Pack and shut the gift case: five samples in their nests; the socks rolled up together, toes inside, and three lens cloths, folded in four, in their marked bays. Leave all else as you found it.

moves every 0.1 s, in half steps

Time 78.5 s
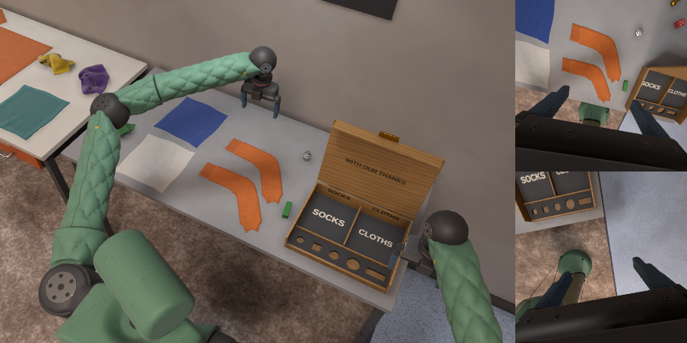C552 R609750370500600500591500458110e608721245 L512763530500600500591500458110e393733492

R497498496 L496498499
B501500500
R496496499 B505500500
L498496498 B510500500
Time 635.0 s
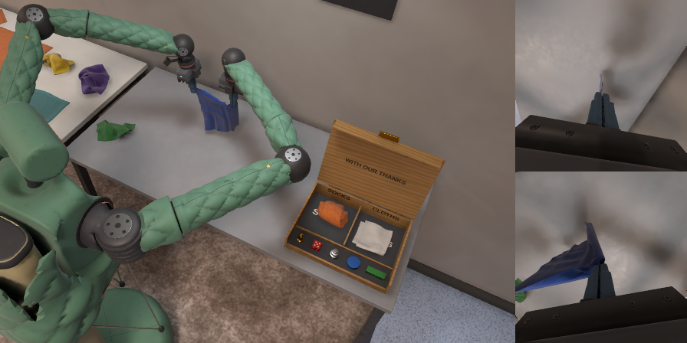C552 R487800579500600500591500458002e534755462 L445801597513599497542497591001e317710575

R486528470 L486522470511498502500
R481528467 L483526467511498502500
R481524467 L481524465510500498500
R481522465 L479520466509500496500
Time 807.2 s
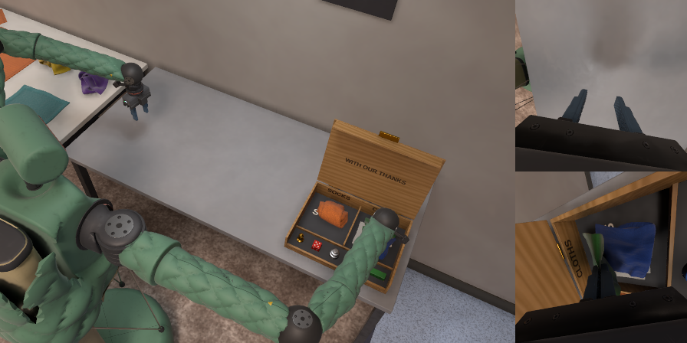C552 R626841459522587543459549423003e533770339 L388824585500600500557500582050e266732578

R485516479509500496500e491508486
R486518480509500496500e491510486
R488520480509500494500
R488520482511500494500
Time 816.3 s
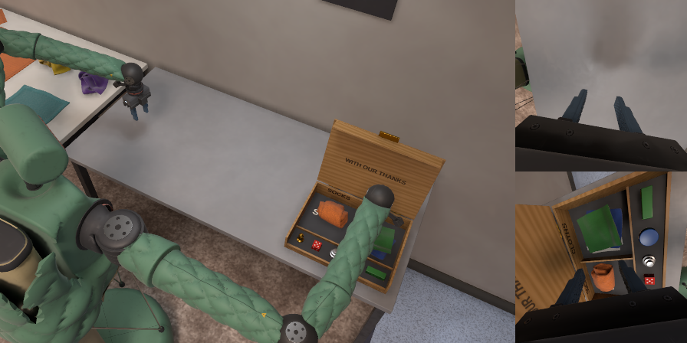C552 R610816454514595527457531415061e531770334 L388824585500600500557500582050e267732578

R495470505501512504504
R494454509501520506500
R492442512503526505507
R491432514504530507500
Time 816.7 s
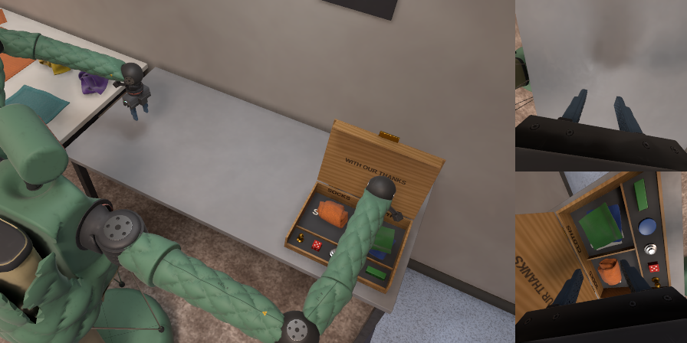C552 R610807456515595527443530424068e532769336 L388824585500600500557500582050e267732578

R491428514504534509503
R493428516502534510500
R491426516502534510504
R491426516504534509500
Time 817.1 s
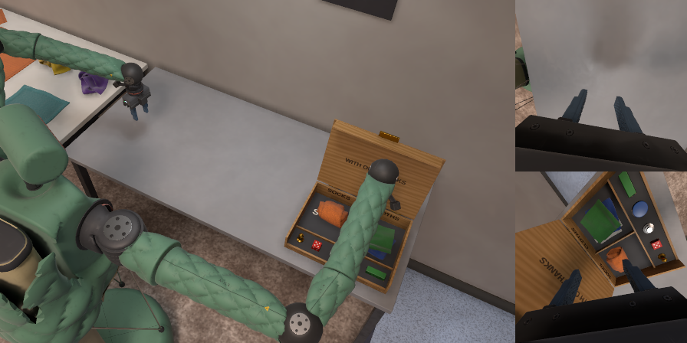C552 R608792460514596525424526441075e534768341 L388824585500600500557500582050e267732578

R493426514504534509503
R493428518504534509500
R494432522504532509503
R499436527504534509500
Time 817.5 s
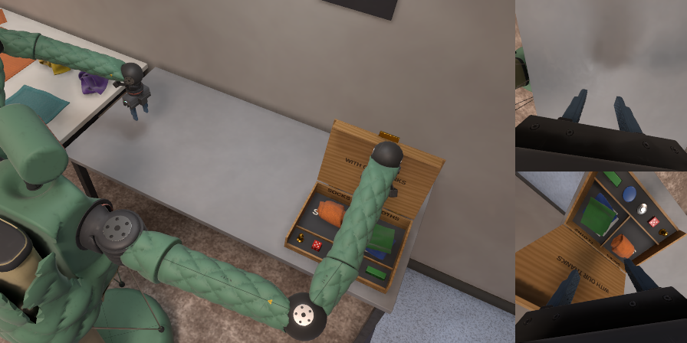C552 R608779464513596525410522462081e537766347 L388824585500600500557500582050e267732578

R504442530502532510504
R508446537502534508500
R510450541504534507503
R514454546504534507500
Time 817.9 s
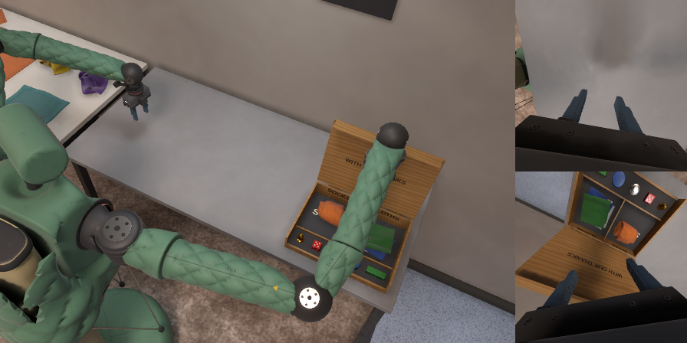C552 R610768472512596524402516486088e541764358 L388824585500600500557500582050e267732578

R518458547504534507503e522478577
R519460551502534508500e520472579
R518458549504534507503
R518458549504534507500
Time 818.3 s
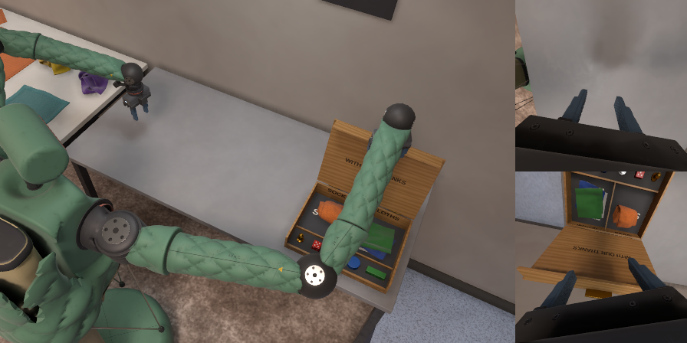C552 R615761483512597523401510510094e545759371 L388824585500600500557500582050e266732578

R520458549504534507503
R519460551502534508500
R518464549504534507503
R516470548504534507500
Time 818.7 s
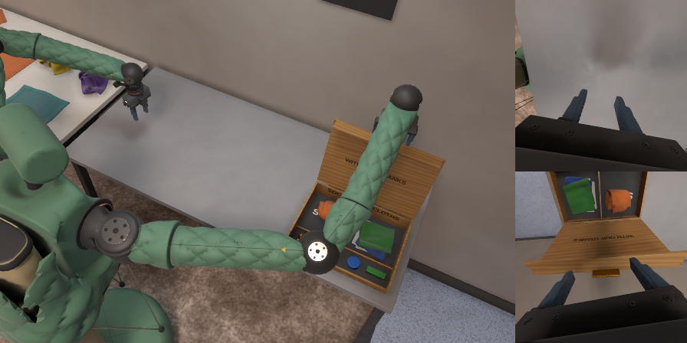C552 R620754493511597522406503535100e547755386 L388824585500600500557500582050e266731578

R517476543502532508500
R518488549497520507500
R521500553493510506500
R519514551489504504500
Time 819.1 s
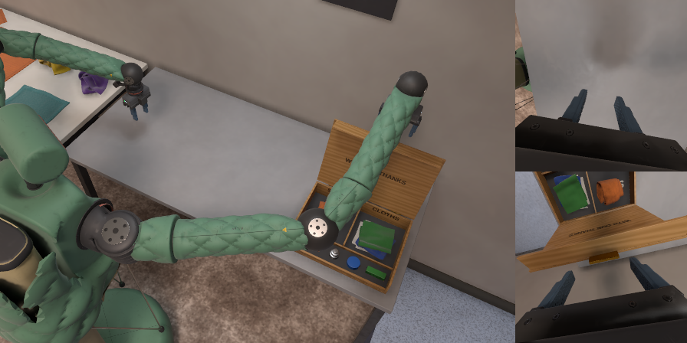C552 R624753504508598517412499547100e548750401 L388824585500600500557500582050e266731578

R514520538489502504500
R510518527492500502500
R505510515496500501500
R499502506
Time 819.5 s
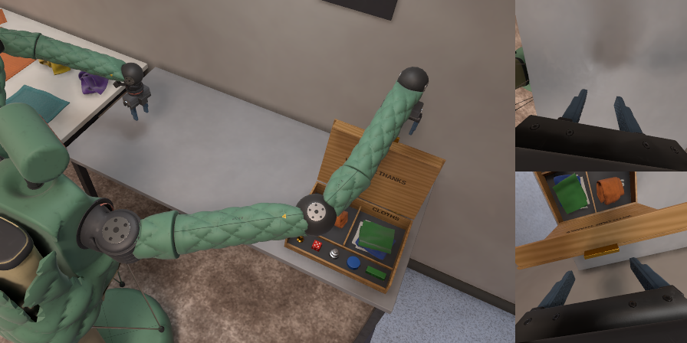C552 R627757510506599512412500547100e547749411 L388824585500600500557500582050e266731578

hold
hold
hold
R493500497
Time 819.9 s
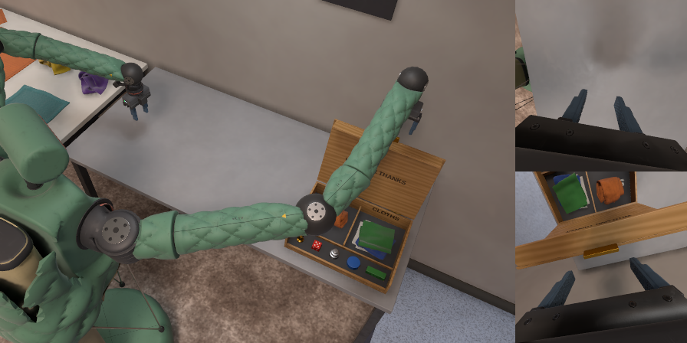C552 R627757510506599512412500547100e547749412 L388824585500600500557500582050e266731578

R491504496500500500494
R488508492
R484510491500500500491
R483514489
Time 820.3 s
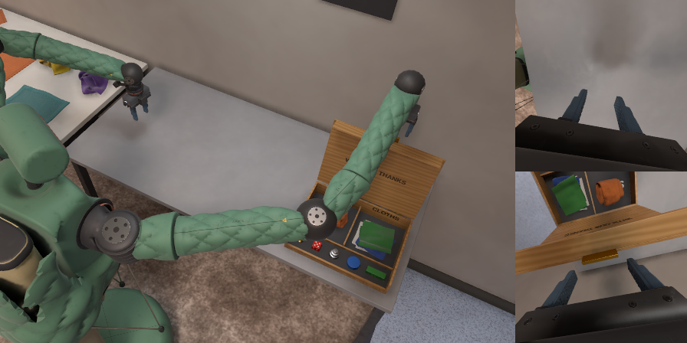C552 R625760509507599512412500547091e548750409 L388824585500600500557500582050e266731578

R488516490
R491516494
R491514496500500500497
R493510497
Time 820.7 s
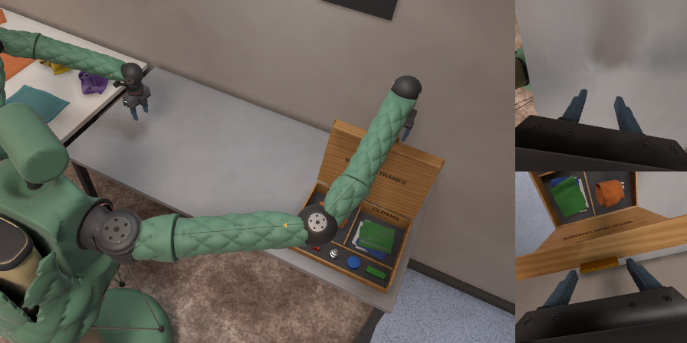C552 R623764507507599512412500547088e548753405 L388824585500600500557500582050e266731578

R495510495
R497508495
R497506495
R496504499
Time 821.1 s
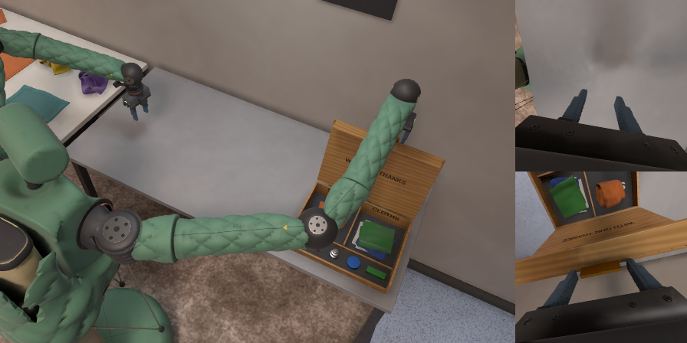C552 R623766507506599512412500547088e548754404 L388824585500600500557500582050e266731578

R496502499
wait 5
R496494499
hold
hold
R496496499
hold
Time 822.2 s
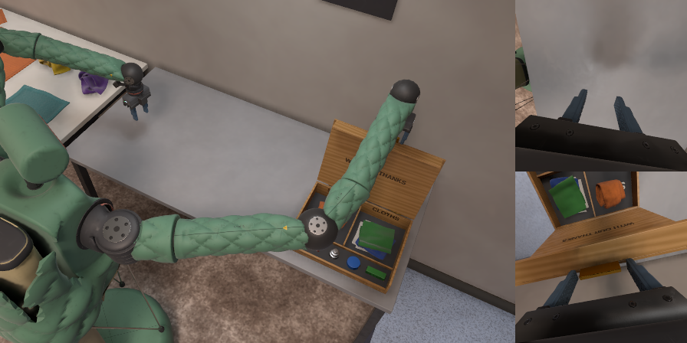C552 R623767507506599512412500547088e548754404 L388824585500600500557500582050e266731578

R496496499500500500491
hold
R496498499500500500485
hold
R496496499
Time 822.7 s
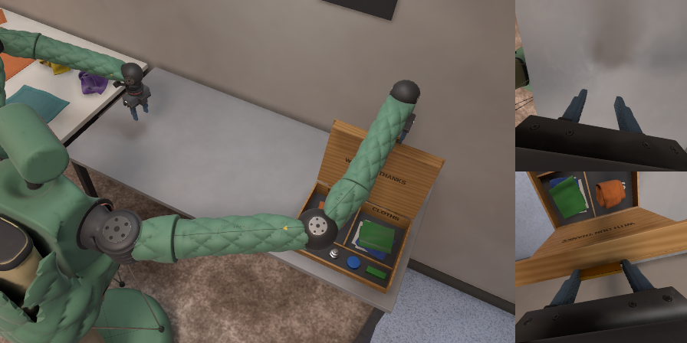C552 R623767507506599512412500547073e548754404 L388824585500600500557500582050e266731578

R496494499500500500482
hold
hold
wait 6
R493494495502500500500
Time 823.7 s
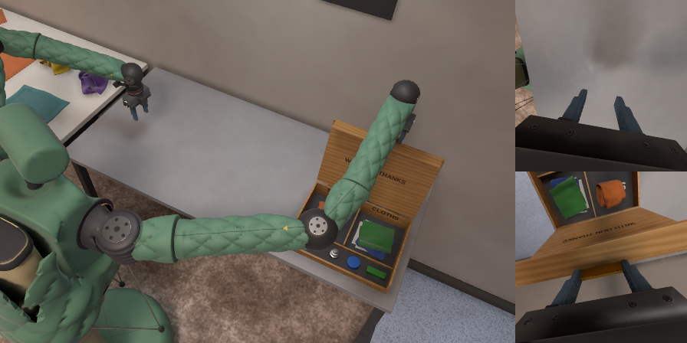C552 R623767507506599512412500547070e548754404 L388824585500600500557500582050e266731578

R490492490
R486492482504500499500
R483492477504500499500
R482490473504500497500
